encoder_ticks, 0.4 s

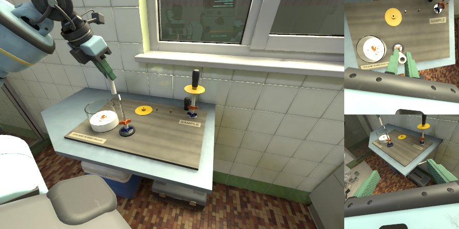R joints 89 25 -17 129 -93 85 2, 434 -57 288, 22 89 -39, 98 -21 5, 110. L joints 14 91 58 109 -86 104 26, 428 513 266, 41 3 -91, 9 -100 1, 15. Torso joints 295. Base. Camera 214 58 432, 62 54 -58, 66 -75 0
3065,2329,1852,3517,988,3019,2069,110,2208,3083,2710,3294,1065,3228,2339,15,295,0,0,2048

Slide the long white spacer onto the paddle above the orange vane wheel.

3065,2329,1852,3517,988,3019,2069,110,2202,3084,2701,3292,1054,3198,2336,14,295,0,0,2048
